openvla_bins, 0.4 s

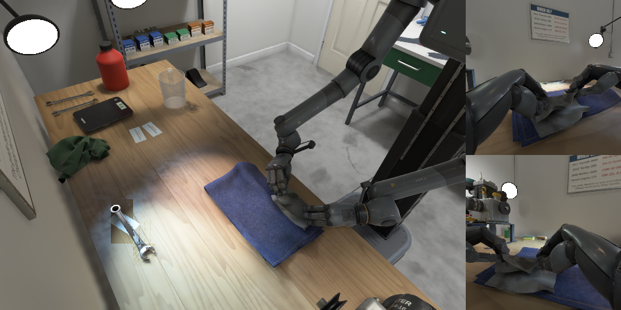R 168 119 962, 8 99 -15, -67 -6 -74, 0, tips 12 41 123, 24 51 125, 6 52 125, -13 47 121. L 240 178 920, -74 15 66, 67 5 74, 0, tips 15 -48 120, 24 -54 124, 6 -57 125, -13 -50 121. Base. Camera 829, 3 -70 -71

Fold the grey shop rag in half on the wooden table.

136 129 137 124 124 132 0 128 128 128 128 128 128 128 128 128 128 128 128 136 129 137 124 125 131 0 128 128 128 128 128 128 128 128 128 128 128 128 128 128 128
